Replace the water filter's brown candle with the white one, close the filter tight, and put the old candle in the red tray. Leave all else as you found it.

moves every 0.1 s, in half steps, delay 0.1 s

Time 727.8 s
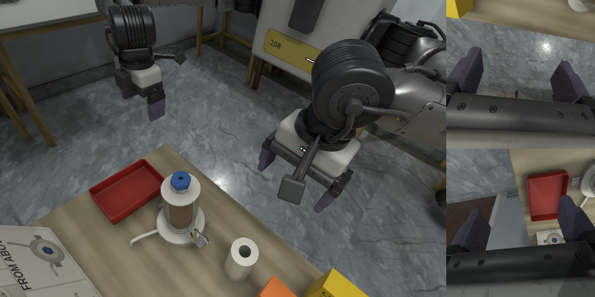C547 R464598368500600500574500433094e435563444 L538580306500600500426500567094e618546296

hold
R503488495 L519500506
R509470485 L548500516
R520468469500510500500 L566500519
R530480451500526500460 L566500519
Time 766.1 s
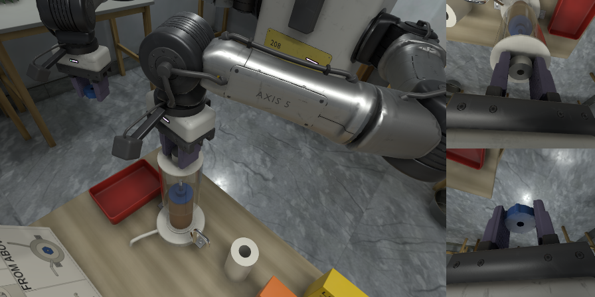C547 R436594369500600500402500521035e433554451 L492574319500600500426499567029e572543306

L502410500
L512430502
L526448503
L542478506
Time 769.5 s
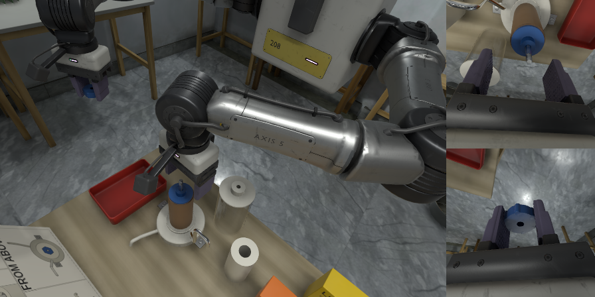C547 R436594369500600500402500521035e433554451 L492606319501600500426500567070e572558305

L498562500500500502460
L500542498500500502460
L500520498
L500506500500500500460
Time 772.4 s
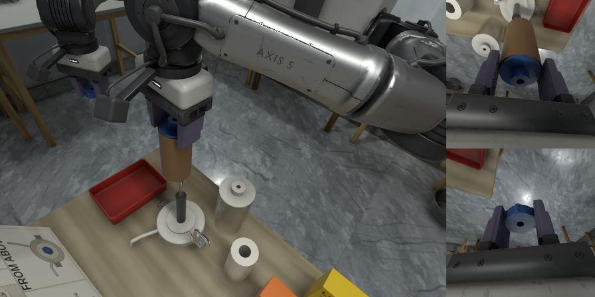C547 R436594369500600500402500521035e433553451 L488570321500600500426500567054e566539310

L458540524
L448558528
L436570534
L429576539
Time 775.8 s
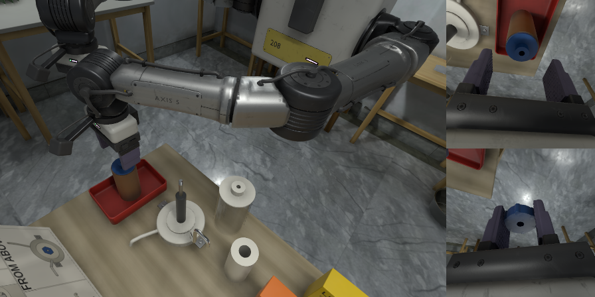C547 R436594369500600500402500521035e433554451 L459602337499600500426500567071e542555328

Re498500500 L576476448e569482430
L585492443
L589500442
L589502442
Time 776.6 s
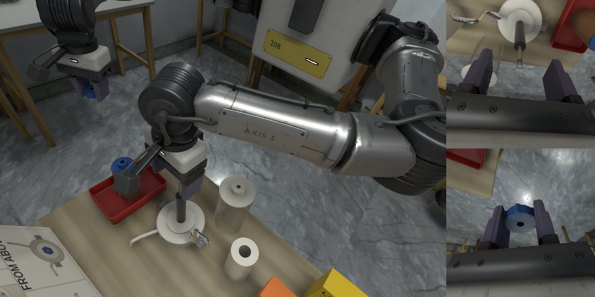C547 R436593369500600500402500521035e433553451 L495597313499600500426500567071e579553302

L587502442e589500471
L587502442
L584506445
L575518450
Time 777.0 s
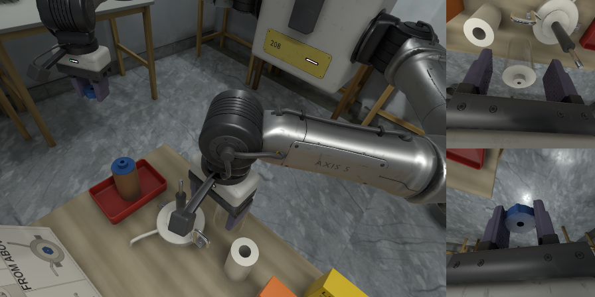C547 R436594369500600500402500521035e433554451 L516598299499600500426500567071e598554297

L556544462
L537568477
L516572489
L505562497
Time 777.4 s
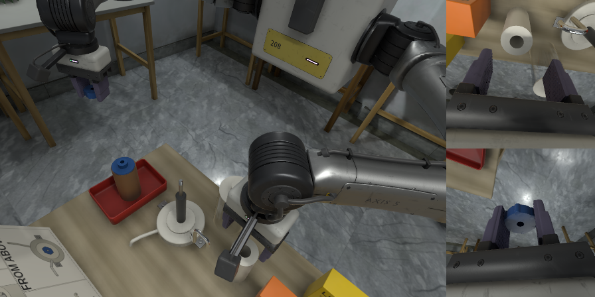C547 R436594369500600500402500521035e433554451 L525610293500600500426500567071e607560296

L500536500e496512501
Le500498500
L500500498500500500500
L500500500
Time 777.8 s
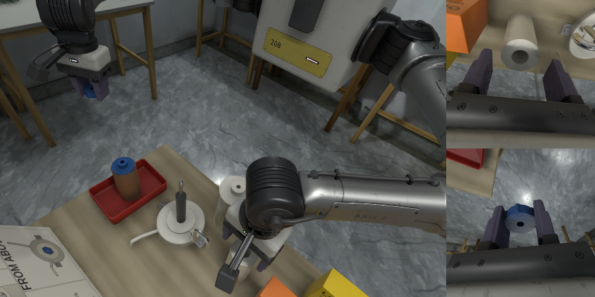C547 R436594369500600500402500521035e433554451 L525615293500600500426500567071e606561296

L500502500
L498514498
L499528496500500500460
L498532498500500500460
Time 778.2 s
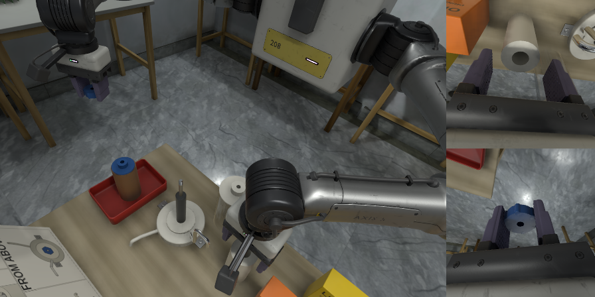C547 R436594369500600500402500521035e433553451 L525618293500600500426500567071e606563296

L500524500500500500460
L500512500
L500504500500500500460
L500500500500500500460
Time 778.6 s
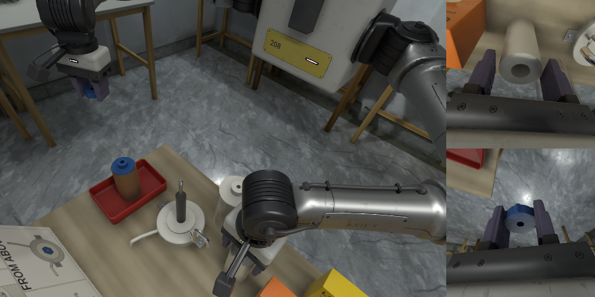C547 R436594369500600500402500521035e433553451 L525621293500600500426500567054e606565296

L500500500500500500490
L500500500500500500490
L500500500500500500490
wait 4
L500472500
L500442500
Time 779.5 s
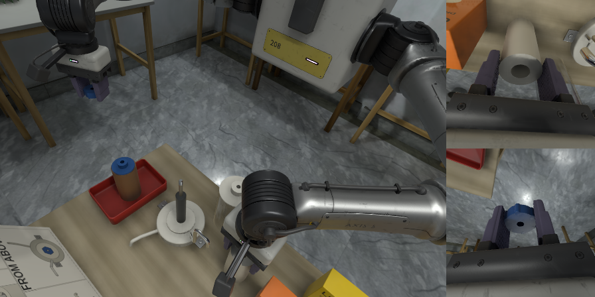C547 R436594369500600500402500521035e433554451 L525620293500600500426500567053e606564296

L500416498
L498404500
Re502500500 L491398506e492448498
L483404513e479446502
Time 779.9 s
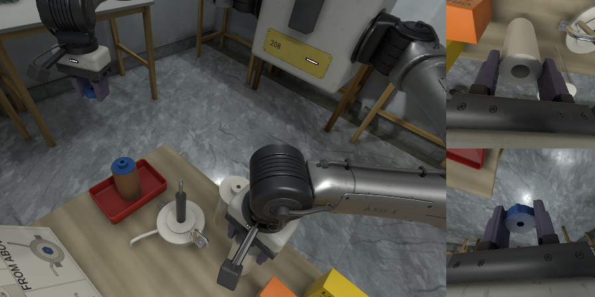C547 R436594369500600500402500521035e433553451 L524600293500600500426500567053e606555296

L466414526
L449426539
L438438547
L433446552
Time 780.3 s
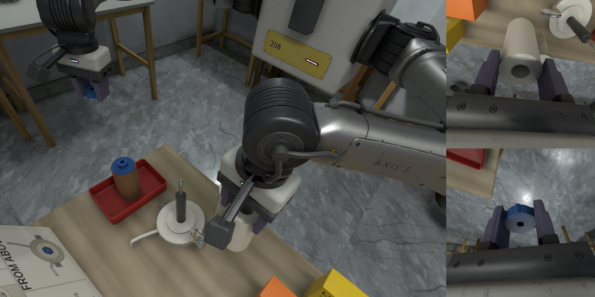C547 R436594369500600500402500521035e433553451 L516585300500600500426500567053e595547298

L432448554
L433448552
L437452549e433466528
L444458544
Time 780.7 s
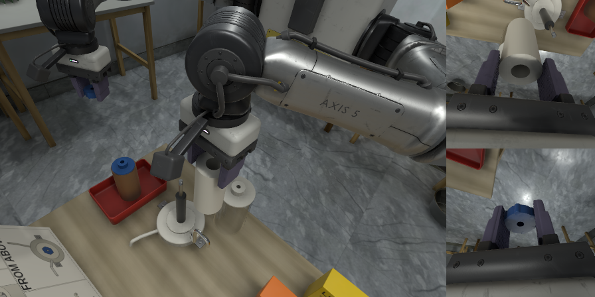C547 R436594369500600500402500521035e433553451 L502574311500600500426500567053e580540303

L454472536
L466490526
L478508516
L488522510
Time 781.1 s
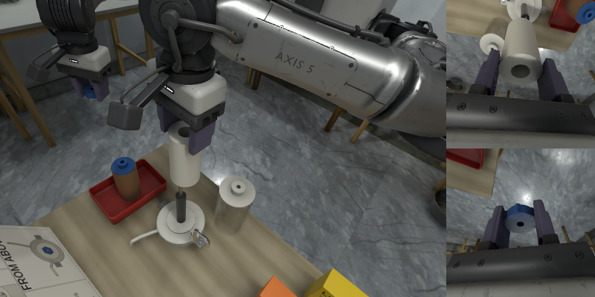C547 R436594369500600500402500521035e433553451 L492570318500600500426500567053e572538307

L495520503
hold
L500500500
hold
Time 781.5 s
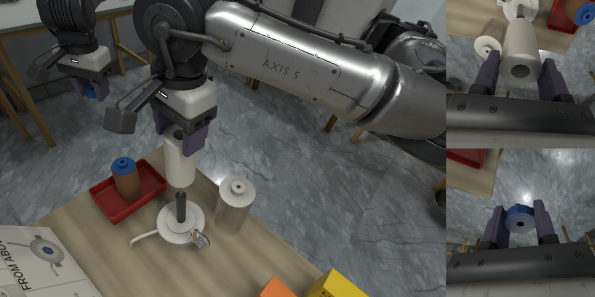C547 R436594369500600500402500521035e433553451 L491573319500600500426500567053e571540307

L500504500
L500528500
L498556500
L500570500
L500568500e503532495
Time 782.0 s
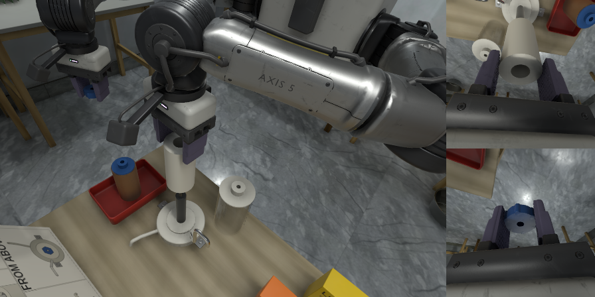C547 R436594369500600500402500521035e433553451 L491581319500600500426500567053e571546306

L500560498e503522496
L500552498
L500566500
L500580500
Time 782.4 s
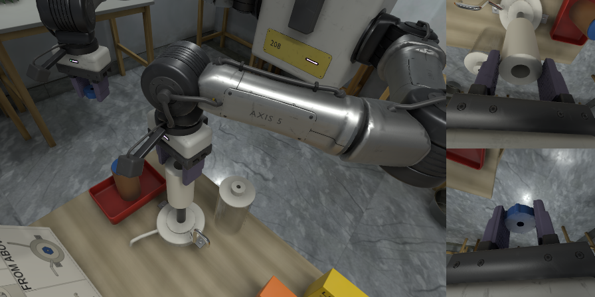C547 R436594369500600500402500521035e433553451 L491595319500600500426500567053e572552305

L500584500
L500576500
L498558500
L500536500
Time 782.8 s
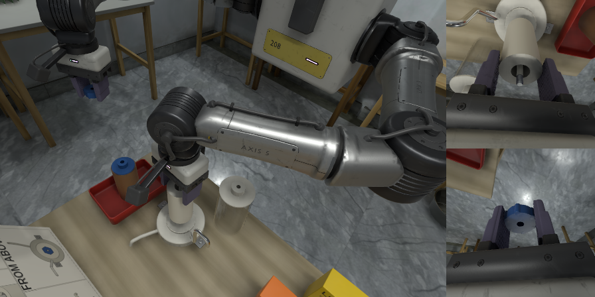C547 R436594369500600500402500521035e433553451 L491612319500600500426500567053e572561305

L500516500
hold
hold
L500502500500500500517
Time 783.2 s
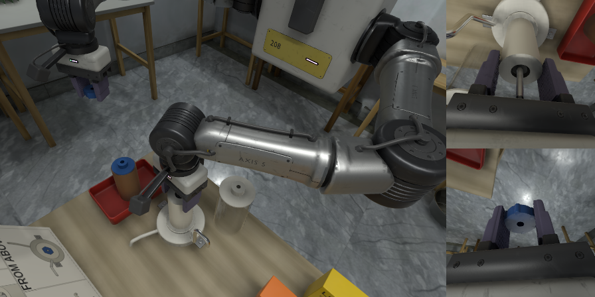C547 R436594369500600500402500521035e433553451 L491615319500600500426500567053e572563305

hold
hold
hold
hold
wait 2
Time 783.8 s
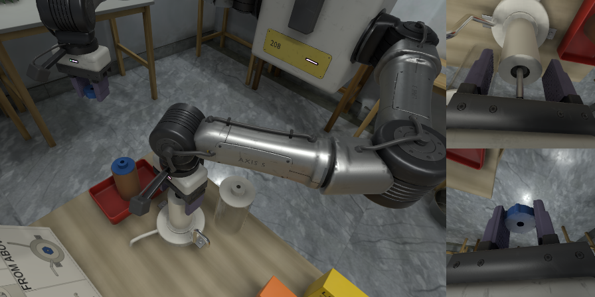C547 R436594369500600500402500521035e433553451 L491616319500600500426500567070e572563305

hold
L500484500
L500458500e500474498
L496436501e496458499
L491426502
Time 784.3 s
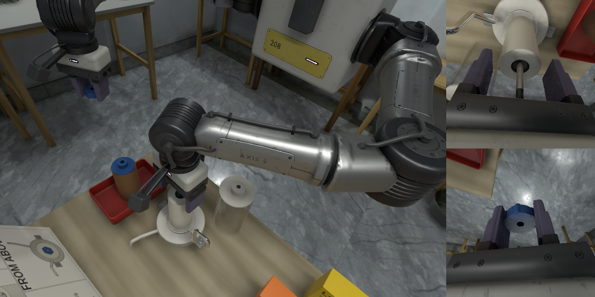C547 R436594369500600500402500521035e433553451 L491608319500600500426500567070e572558305

L479436512
L458454524
L440480535500500500470
L429502541
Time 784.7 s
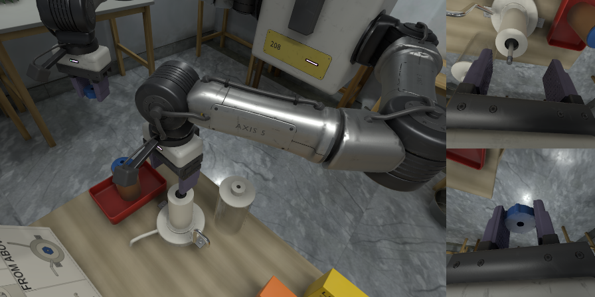C547 R436594369500600500402500521035e433553451 L483598323500600500426500567070e563553310

L422516546
L417520547e420508564
L419522547e423506568
L424526542
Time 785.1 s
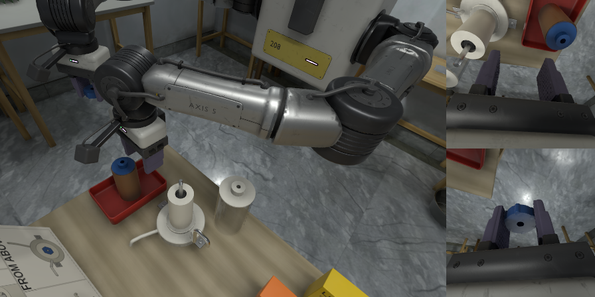C547 R436593369500600500402500521035e433553451 L468601332500600500426500567043e546554323

L442536533
L465542522
L484538507
L496518501
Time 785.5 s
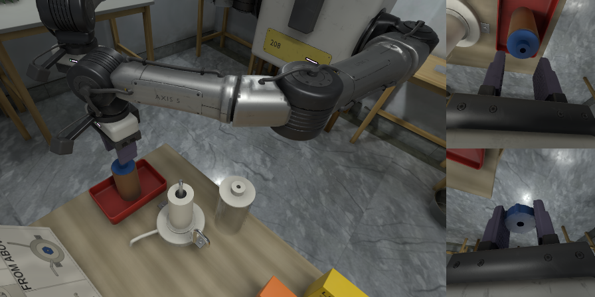C547 R436594369500600500402500521035e433553451 L457609338500600500426500567040e538559333

hold
hold
hold
L500516498
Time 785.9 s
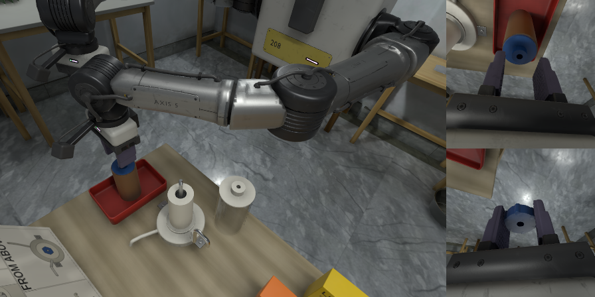C547 R436594369500600500402500521035e433553451 L457610338500600500426500567040e538560333

L501530496500500500460
L500532498
L500522498
L500512500
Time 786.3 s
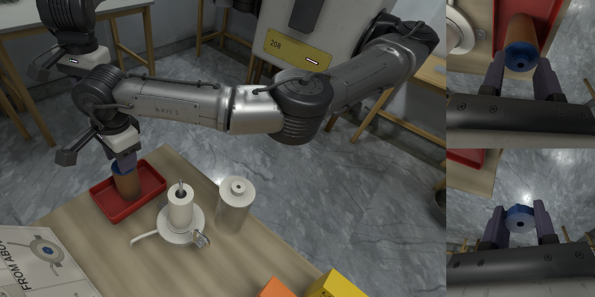C547 R436594369500600500402500521035e433553451 L457615338500600500426500567032e538563333

hold
L500502500
hold
hold
hold
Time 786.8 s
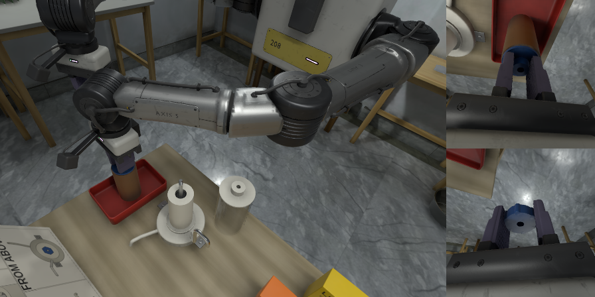C547 R436594369500600500402500521035e433553451 L457616338500600500426500567021e538563333

L507476495
L518450489
L542442476e541464449
Re500506498 L564450464e558462432
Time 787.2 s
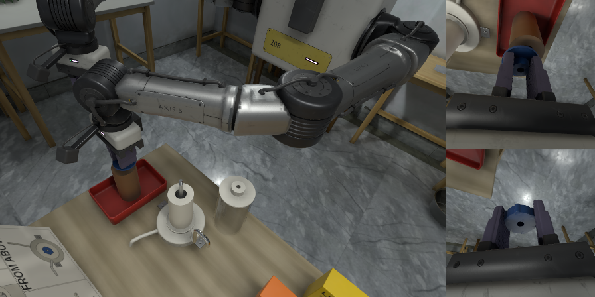C547 R436593369500600500402500521035e433553451 L461608335500600500426500567021e543558327

L578456456
L582460455
L582458455
L578462456
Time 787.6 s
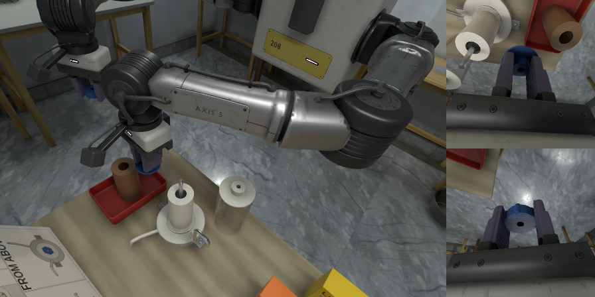C547 R436594369500600500402500521035e433554451 L481597325499600500426500567021e559553312

L567468462
L552478472
L534496480
L521512488
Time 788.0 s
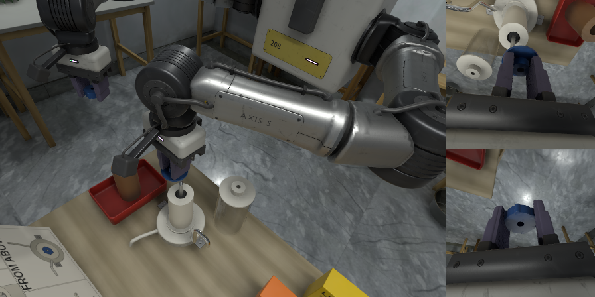C547 R436594369500600500402500521035e433554451 L490594319500600500426500567021e571551306

L509514496
hold
hold
hold
L500512500e500496500
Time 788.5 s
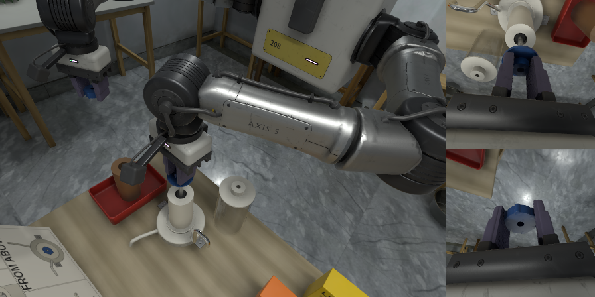C547 R436594369500600500402500521035e433554451 L491596319500600500426500567021e572552305

L500522500e500502500
L500528500
L500530500
L500540500
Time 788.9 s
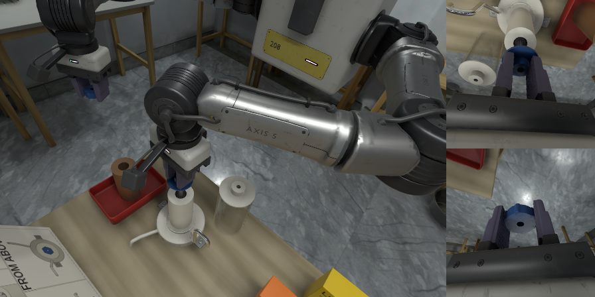C547 R436594369500600500402500521035e433554451 L491601319500600500426500567021e572554305

L500550500
L500546500
L500532500
L500516500
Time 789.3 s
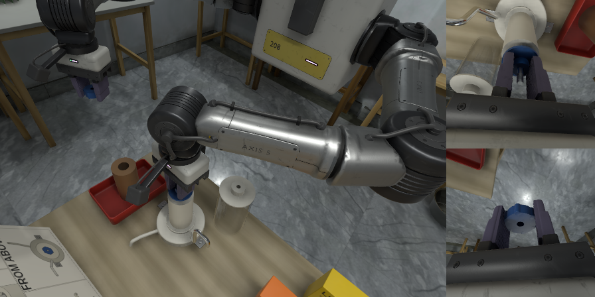C547 R436594369500600500402500521035e433554451 L492610319500600500426500567021e572559305

hold
hold
L500502500500500500519
hold
hold
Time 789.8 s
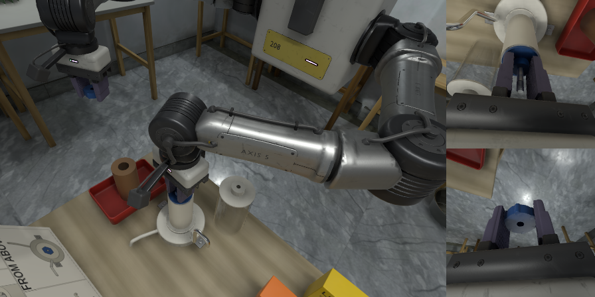C547 R436594369500600500402500521035e433554451 L492611319500600500426500567021e572560305

hold
hold
hold
L500484500
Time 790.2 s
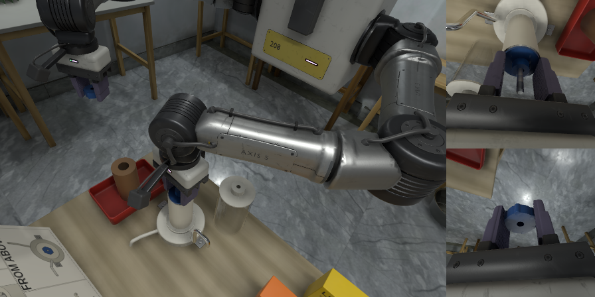C547 R436594369500600500402500521035e433554451 L492611319500600500426500567040e572560305

L500456500
L508438500500500500506
L522438500
L542456506e536470485
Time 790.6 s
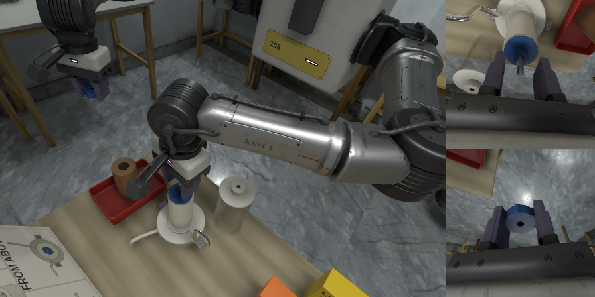C547 R436594369500600500402500521035e433554451 L493602319500600500426500567040e574554304

L562486508
L578512509
L591528512
L589530512
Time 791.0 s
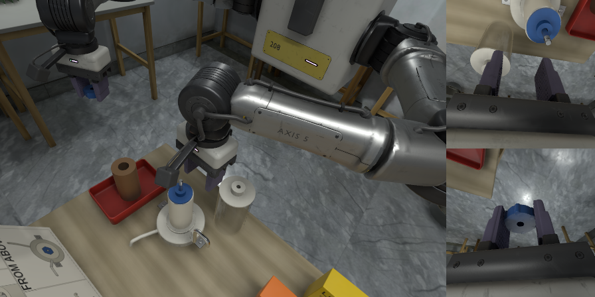C547 R436594369500600500402500521035e433554451 L510600321500600500426500567046e588554299

L575526511
L549518508
L522510502
hold
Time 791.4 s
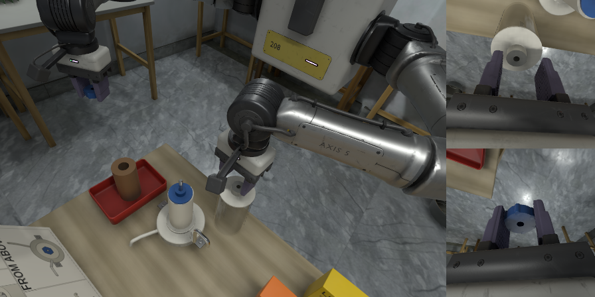C547 R436594369500600500402500521035e433554451 L521604323500600500426500567046e599556297

hold
hold
L500516500
L500532498500500500460
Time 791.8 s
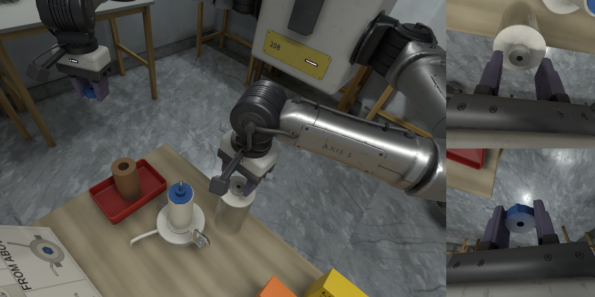C547 R436594369500600500402500521035e433554451 L521605323500600500426500567046e599557297

L502534500500500500460
L502524500500500500460
L500512500
L500504500500500500464
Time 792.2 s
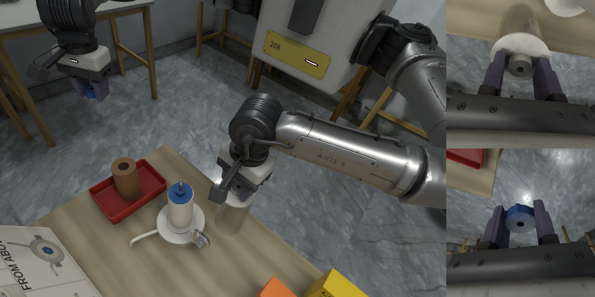C547 R436594369500600500402500521035e433554451 L521611323500600500426500567032e599560297

hold
hold
hold
hold
L500472500
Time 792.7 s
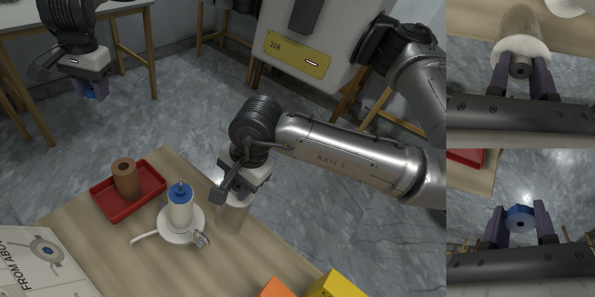C547 R436594369500600500402500521035e433554451 L521611323500600500426500567029e599560297

L498438500
L498410498
L498398498e498448502
L498392500e497440504
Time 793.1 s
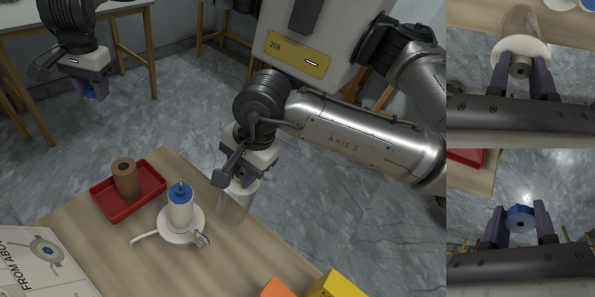C547 R436593369500600500402500521035e433554451 L521591322500600500426500567029e599552297

L496394501e493442507
L480400498e480448510
L460406494
L434420491
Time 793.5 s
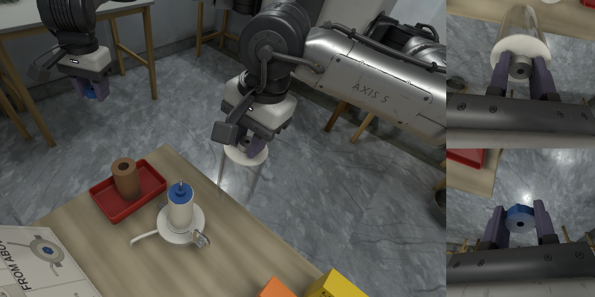C547 R436594369500600500402500521035e433554451 L517572322500600500426500567029e594540299

L418438490
L420452492
L428462494
L436482493
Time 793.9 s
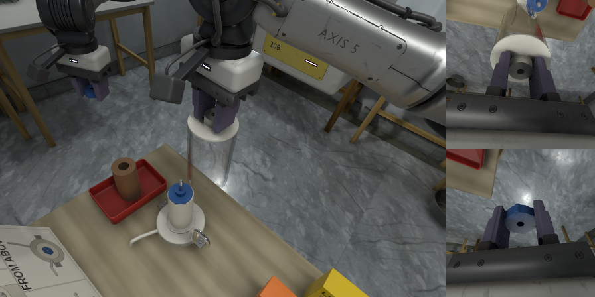C547 R436594369500600500402500521035e433554451 L499560320500600500426500567029e578534305

L444504493
L462532495
L480554496
L493578496e500534492
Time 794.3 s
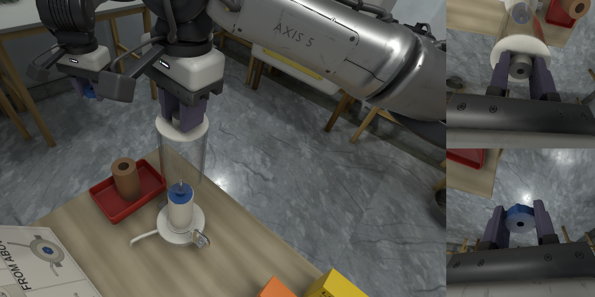C547 R436594369500600500402500521035e433554451 L491568319500600500426500567029e571537308

L498592498e504542489
L500600500e504552489
L500600500e504554491
L502584500e501542494
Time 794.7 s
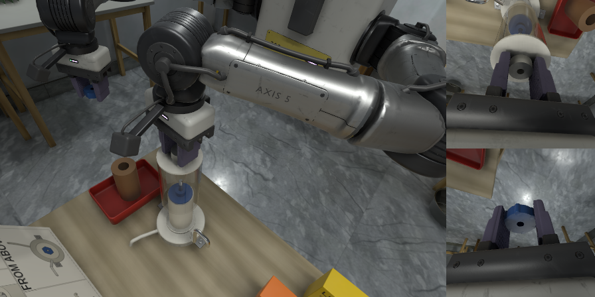C547 R436594369500600500402500521035e433554451 L491587319500600500426500567029e572547306

L502564500e503528496
L500534500e502514498
Le498510500
hold
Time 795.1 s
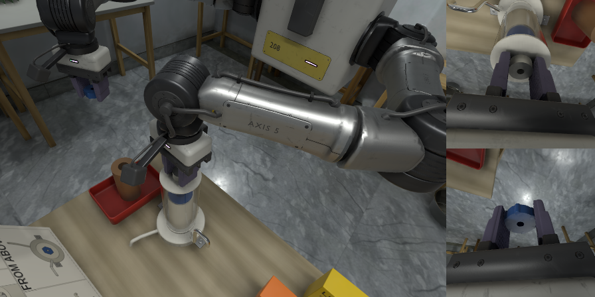C547 R436594369500600500402500521035e433554451 L492596319500600500426500567029e572552305

hold
L500512498
L500524498
L500532498
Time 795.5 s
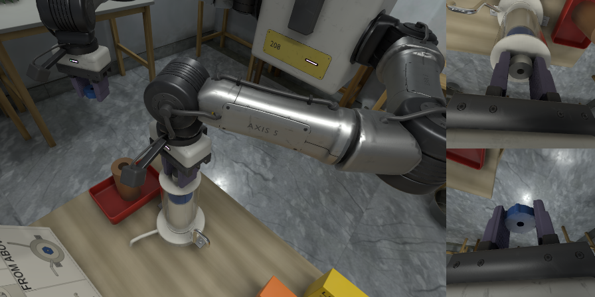C547 R436594369500600500402500521035e433554451 L492599319500600500426500567029e572553305

L500534500
L500534500
L500530500
L500516500
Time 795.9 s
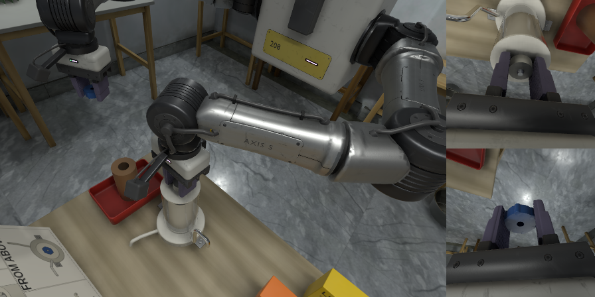C547 R436594369500600500402500521035e433554451 L492606319500600500426500567029e572557305

hold
hold
L500502500500500500517
hold
hold
